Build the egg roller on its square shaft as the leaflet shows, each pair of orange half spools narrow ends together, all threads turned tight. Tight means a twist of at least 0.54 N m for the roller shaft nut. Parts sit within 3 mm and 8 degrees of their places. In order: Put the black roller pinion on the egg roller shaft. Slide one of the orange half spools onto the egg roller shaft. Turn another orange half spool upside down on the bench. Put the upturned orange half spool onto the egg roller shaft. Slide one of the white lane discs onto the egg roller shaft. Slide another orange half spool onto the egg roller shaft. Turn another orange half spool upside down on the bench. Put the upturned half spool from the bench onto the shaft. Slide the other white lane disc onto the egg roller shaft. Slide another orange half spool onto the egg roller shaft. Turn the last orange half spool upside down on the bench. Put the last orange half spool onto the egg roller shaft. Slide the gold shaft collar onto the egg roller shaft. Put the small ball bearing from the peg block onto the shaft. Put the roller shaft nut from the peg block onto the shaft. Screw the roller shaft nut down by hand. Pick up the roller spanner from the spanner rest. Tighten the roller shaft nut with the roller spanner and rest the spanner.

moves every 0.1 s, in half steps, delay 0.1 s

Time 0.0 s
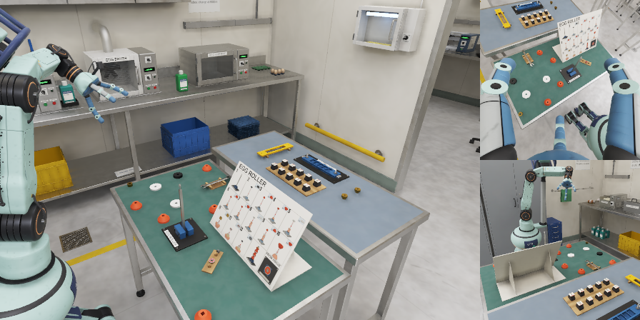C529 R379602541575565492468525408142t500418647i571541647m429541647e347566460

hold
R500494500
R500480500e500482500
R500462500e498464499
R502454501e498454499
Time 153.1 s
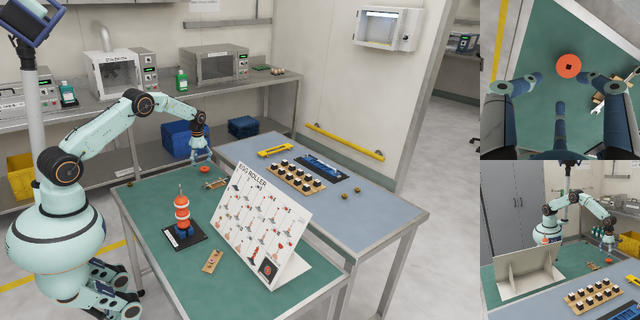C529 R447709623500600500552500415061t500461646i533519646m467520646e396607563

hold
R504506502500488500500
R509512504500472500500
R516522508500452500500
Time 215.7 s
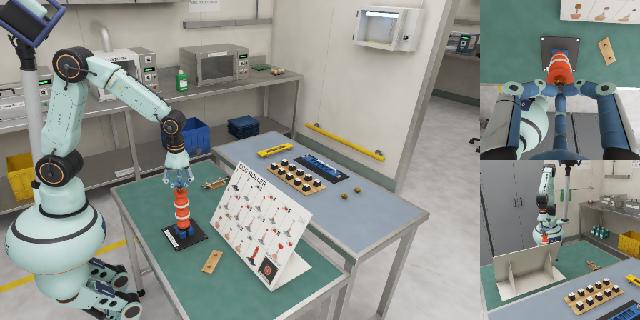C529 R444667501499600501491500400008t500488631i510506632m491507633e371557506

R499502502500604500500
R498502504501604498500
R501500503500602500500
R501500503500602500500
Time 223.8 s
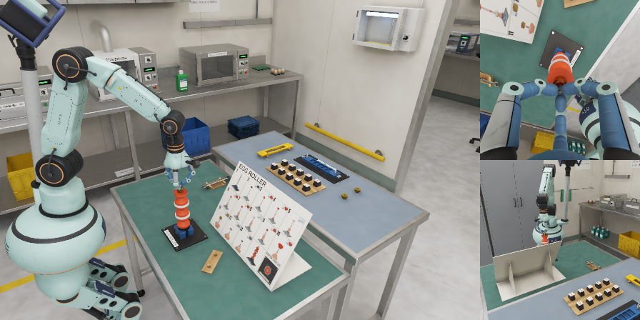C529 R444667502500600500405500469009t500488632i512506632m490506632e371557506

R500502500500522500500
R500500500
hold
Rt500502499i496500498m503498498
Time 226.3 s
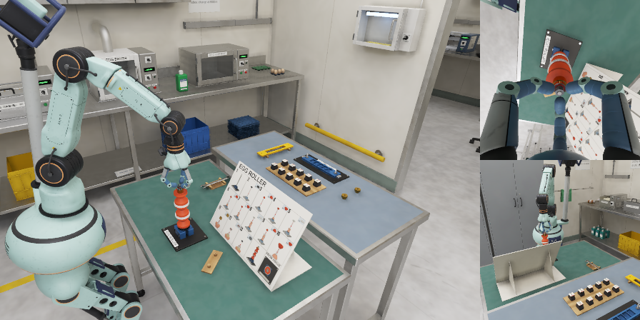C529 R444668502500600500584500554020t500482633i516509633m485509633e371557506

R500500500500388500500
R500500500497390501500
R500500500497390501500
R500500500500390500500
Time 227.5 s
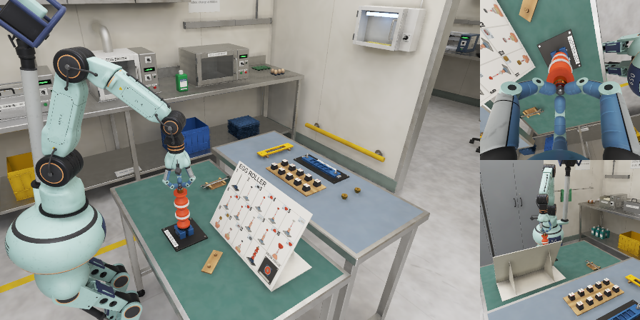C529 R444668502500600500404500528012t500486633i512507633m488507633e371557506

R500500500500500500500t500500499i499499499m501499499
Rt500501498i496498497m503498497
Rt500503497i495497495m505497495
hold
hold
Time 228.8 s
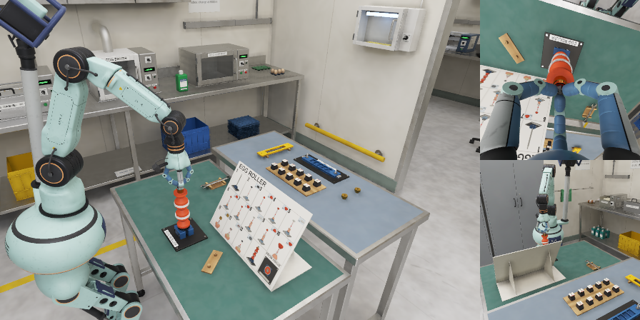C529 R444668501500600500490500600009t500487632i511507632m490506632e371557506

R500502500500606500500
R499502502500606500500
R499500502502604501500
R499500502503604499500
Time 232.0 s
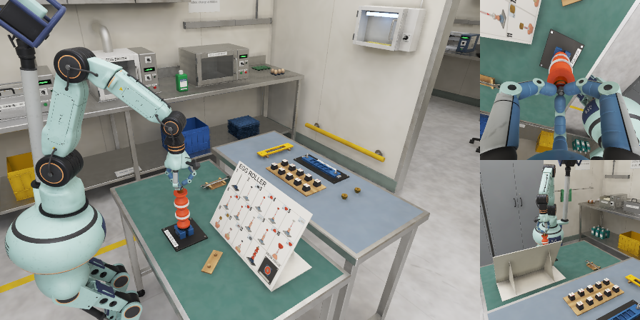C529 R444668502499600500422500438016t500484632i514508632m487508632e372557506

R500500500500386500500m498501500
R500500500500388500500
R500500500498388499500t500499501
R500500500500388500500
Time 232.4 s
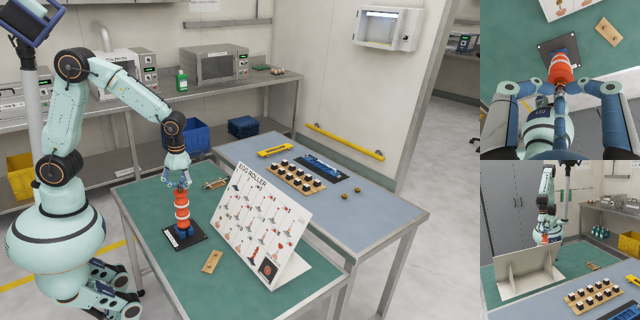C529 R444668502500600500495500400019t500483632i515508632m485508632e371557506

R500500500500390500500
R500500500500390500500
R500500500500388500500
R500500500500390500500
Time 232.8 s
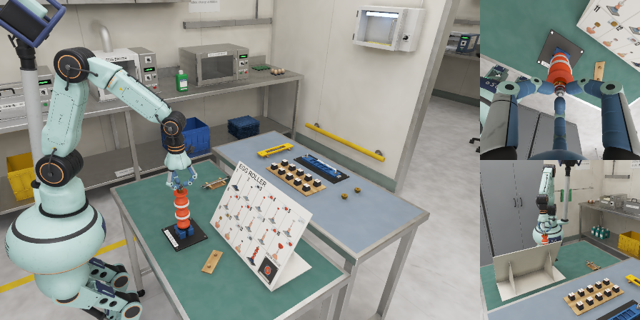C529 R444668502500600500570501429019t500482633i516508632m485508632e371557506

R500500500500388500500
R500500500498388499500
R500500500498388499500
R500500500499388502500
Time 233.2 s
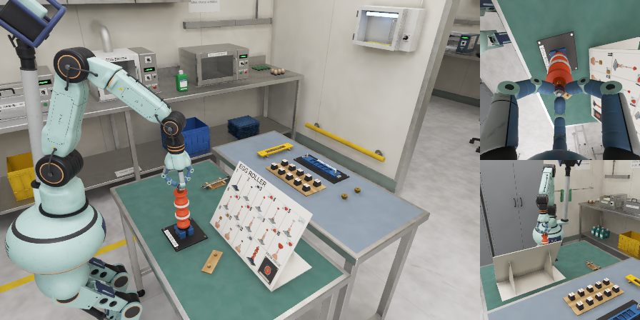C529 R444668502500600500600500505019t500482633i516508632m485508632e371557506

R500500500499388502500
R500500500500388500500
R500500500500386500500
R500500500498388499500
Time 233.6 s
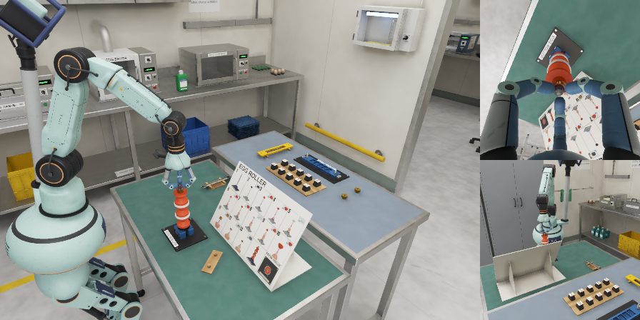C529 R444668502499600501563500577019t500482633i516508632m485508632e372557506

R500500500498388499500
R500500500500386500500
R500500500500388500500
R500500500500390500500
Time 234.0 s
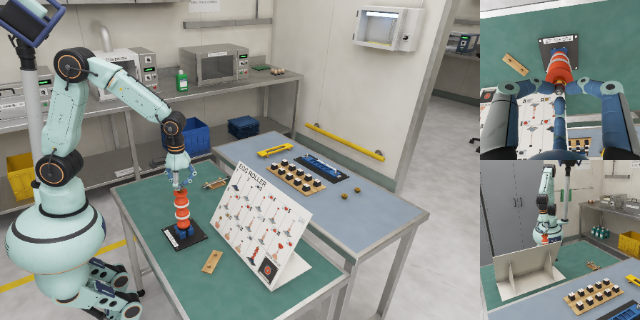C529 R444668502500600501484499599019t500482633i516508632m485508632e372557506

R500500500498390499500
R500500500498388499500
R500500500500388500500
R500500500500396500500t500505500i496498500m504498500
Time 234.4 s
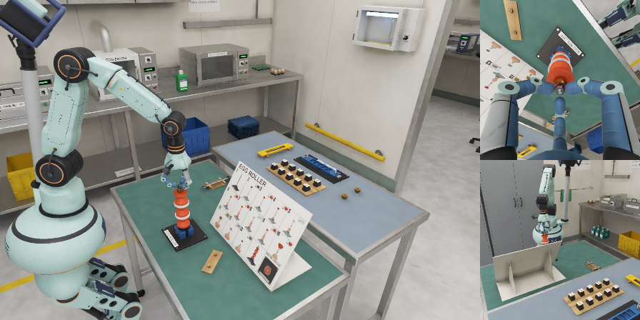C529 R444668502500600501416499554019t500482633i516508632m485508632e372557506

R500500500498436499500
Rt500505500i496498500m504498500
Rt500504500i500501500m504498500
Rt500499500m504498500
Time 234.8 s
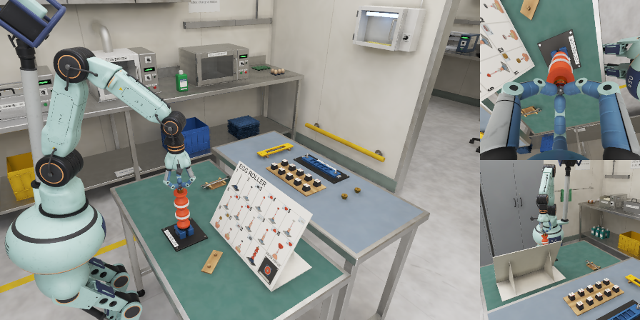C529 R444668502500600500404500528011t500487633i513507633m489506632e371557506

Rm504498500
Rt500502498i497498498m501499498
Rt500504498i496497497m502499497
Rt500503499i496497498m501499498
Rm502499499
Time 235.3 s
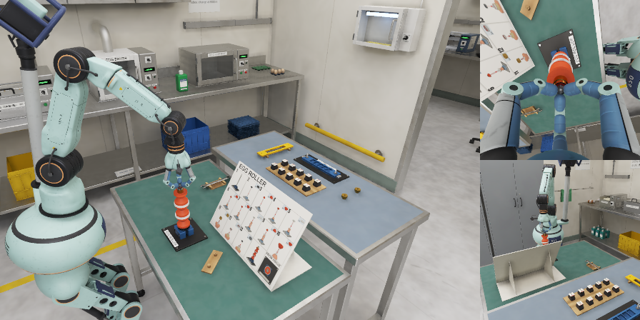C529 R444668502500600500404500529009t500487632i512508632m490505632e371557506

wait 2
R500502500502542501500t500503499
R500502500502586501500m503499498
R498502499500602500500m502499499
R498502499500606500500i496499498
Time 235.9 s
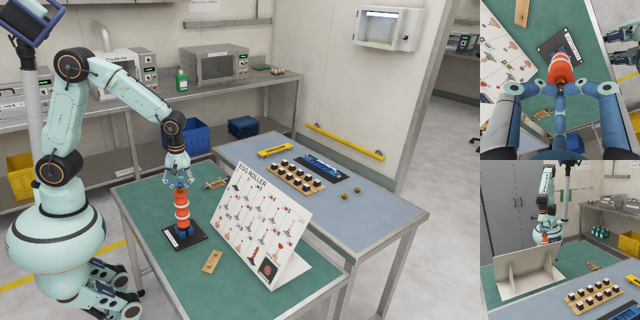C529 R444668502500600500423500564008t500488632i512506632m491506631e371557506

R498502499502604501500t500503499i496499498m503498499
R497502501502606501500t500503498i496499498m503498498
R499502502500604500500
R499502502500604500500
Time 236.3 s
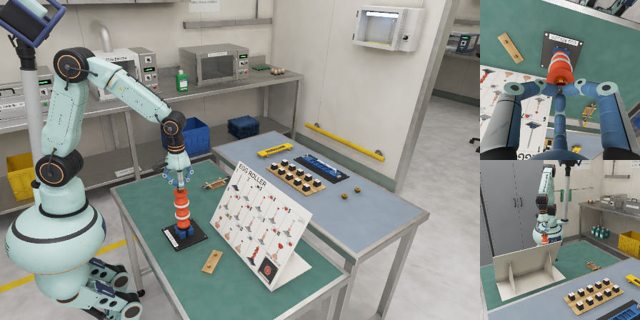C529 R444668501500600500491500600008t500488632i511506632m491505632e371557506

R499502502502604501500
R499502502502606501500
R498502504500606500500
R498502504500606500500
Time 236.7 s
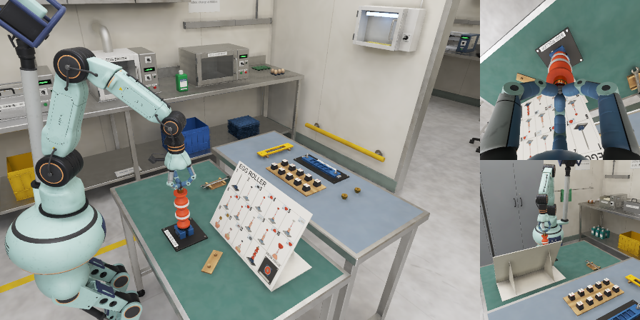C529 R444668501500600500563500577008t500488632i511506632m490505632e371557506

R498502504502604501500
R501502503502606501500
R501502503500606500500
R501502503500606500500
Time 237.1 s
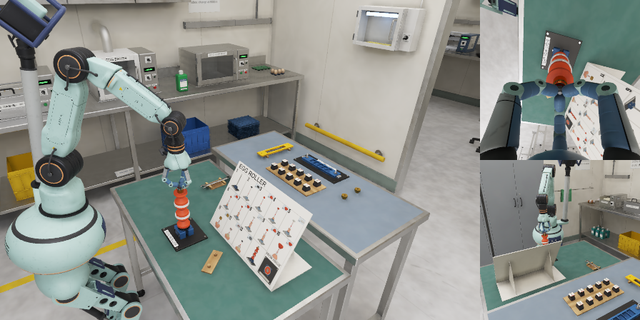C529 R444668501499600500599501510008t500488632i510507632m490505632e372557506

R501502503501604498500i498500499
R501502503501606498500
R501502503500606500500
R501502503502606501500
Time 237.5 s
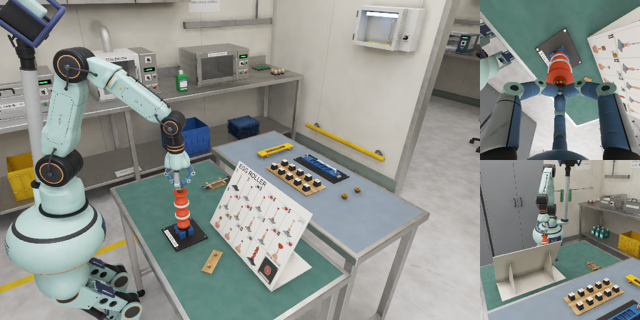C529 R444668501500600500578500438008t500488632i510507632m490506632e371557506

R501502503501606498500
R501502503501604498500
R501502503500606500500
R502502501502606501500
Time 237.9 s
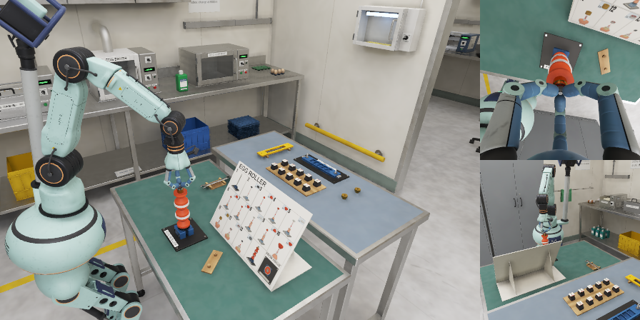C529 R444668502500600500512500401008t500489632i510508632m490506632e371557506

R502502501502606501500
R502502501500604500500
R502502501500604500500m504497497
R502502501500604500500
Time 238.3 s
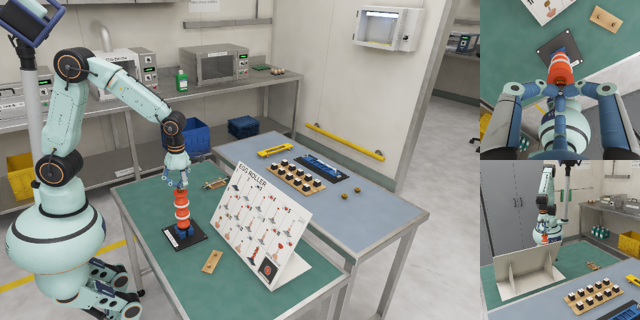C529 R444668502499600500438500422008t500489632i510508632m490506632e372557506

R500502500500604500500m504496497
R499502502500598500500
R499502502500560500500m505496497
R500502500500522500500t500502499
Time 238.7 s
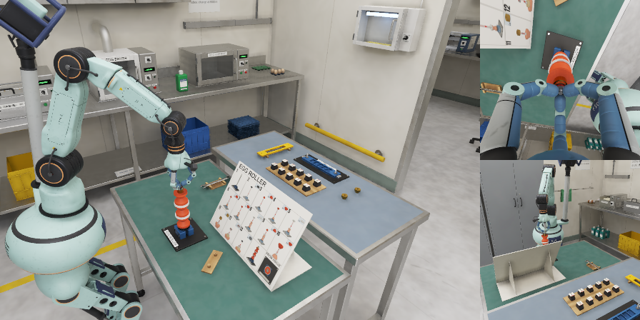C529 R444668502499600500402499482008t500489632i511507632m490506632e371557506

hold
Rm503497498
Rt500502499i497500499
Rt500495505i503503505m496501505
Rt500477515i523514516m476513516
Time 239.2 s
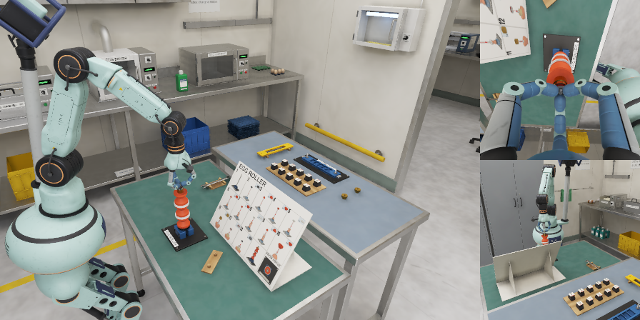C529 R444668502499600500401499487008t500488633i511508633m490505632e371557506

Rt500449518i542523518m458524519
R502500501t500447511i549526509m446532508
Rt500457500i540521499m460524499
Rt500475496m477514495
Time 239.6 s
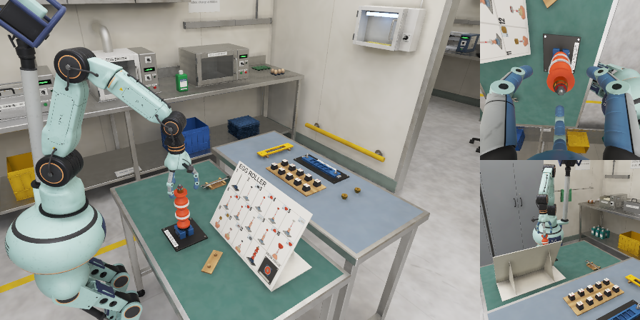C529 R444668502499600500401499486125t500430650i561535649m437536650e372557506

hold
hold
Rt500504500i495497500m504497500
Rt500513500i490494500m510494500
Ri490494500m510494500
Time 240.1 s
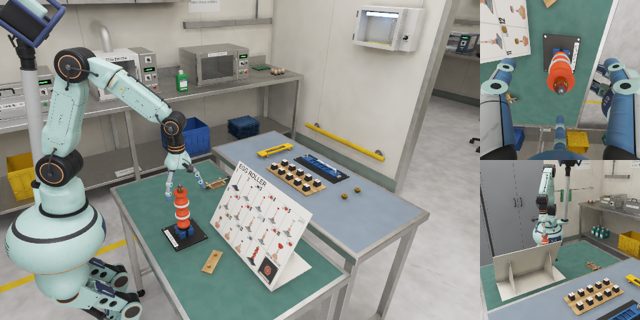C529 R444668502499600500401499486140t500422647i567538647m432539647e372557506

Rt500509499i491495499m509495499
Rt500505499i491495499m509495499
Rt500505500i490495500m510495500
Rt500506500i489494500m511494500
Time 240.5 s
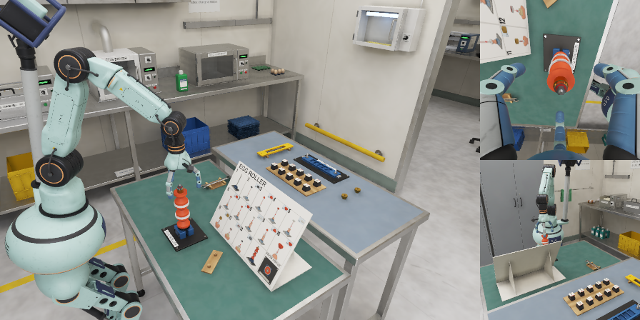C529 R444668502499600500401499486112t500434647i554531646m445532646e372557506

Rt500507500i489494500m511494500
Rt500508500i490494500m510494500
Rt500508500i490494500m510494500
Rt500508500i490494500m510494500
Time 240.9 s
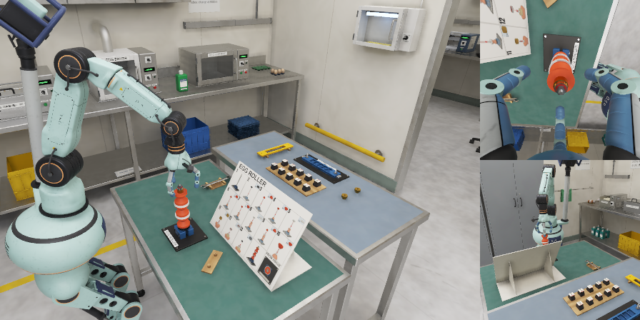C529 R444668502499600500401499486087t500443647i542524647m458525647e372557506

Rt500509500i490494500m510494500
Rt500509500i490494500m510494500
Rt500511500i490494500m510494500
Rt500512500i490494500m510494500
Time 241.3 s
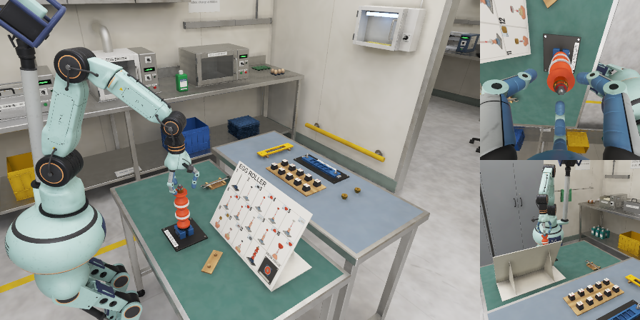C529 R444668502499600500401499486061t500454647i530517647m470518647e372557506

Rt500512500i489494500m511494500
Rt500513500i494496500m509495500
Rt500513500i495497500m505497500
Rt500513500i497498500m503498500
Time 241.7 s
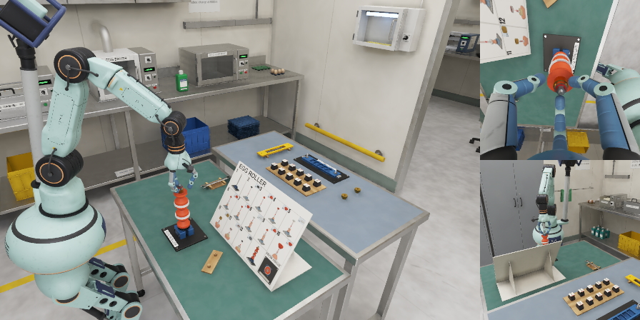C529 R444668502499600500401499486033t500470647i519511647m481511647e372557506

Rt500503498i494497498m505497498
Rt500505500i499499500m501499500
Rt500503499i496498499m504498499
Rt500507498i493496497m506496497
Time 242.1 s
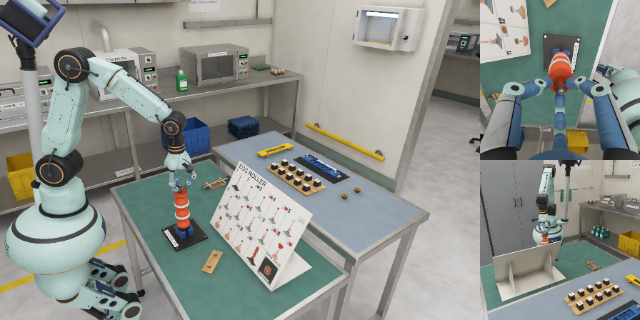C529 R444668502499600500401499486023t500479646i517509647m484509646e372557506

Rt500501500i500501500m499501500
Ri501501500
R500498500
R500496500m499501501
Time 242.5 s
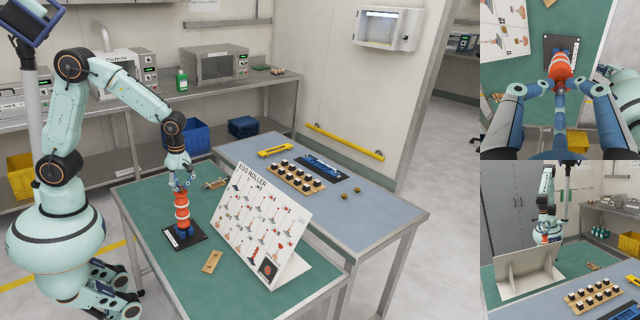C529 R444668502499600500401499486022t500481646i517510647m484509646e372557506

R500486500
R499474502499498497500t500496500i503502500m497502500
R502460510499484493500
R503458521497464488500
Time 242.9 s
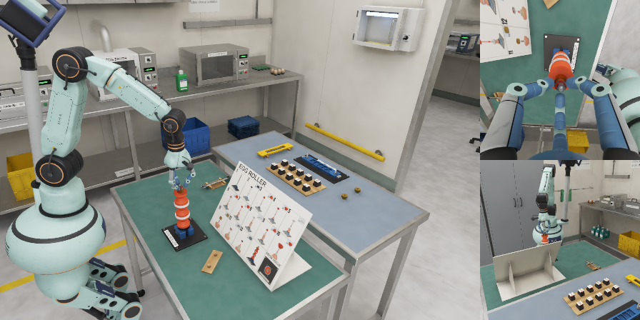C529 R444664502501600500401501484026t500479646i518511646m482511647e368556507

R506480534493442477500
R508506544489424471500
R509520548486418467500
R509522548485418466500
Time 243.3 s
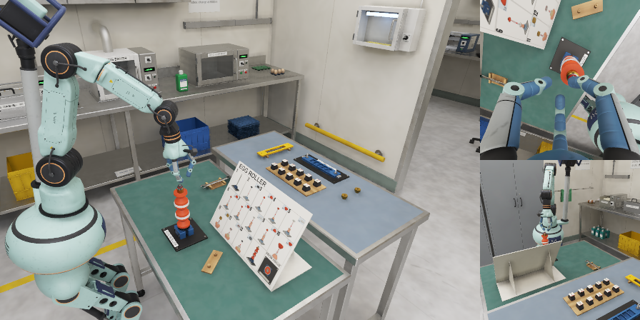C529 R446661510519598499421514441030t500477646i520512647m480512646e359554508

R509522548481416469500
R510522549479418470500
R511524552475418473500
R513526552472416474500
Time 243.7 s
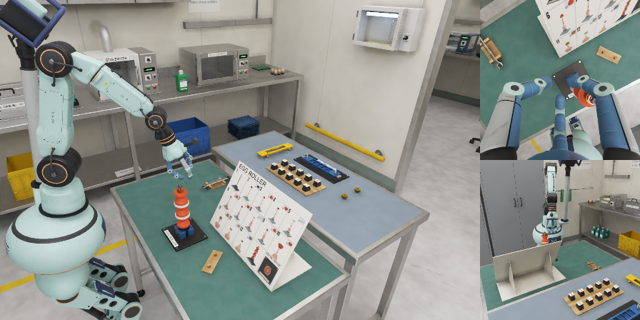C529 R449666520540591503474515405030t500477646i520512647m480512646e357553508

R514526555469416477500
R514526555465418480500
R513526557466418484500
R515526558464418488500
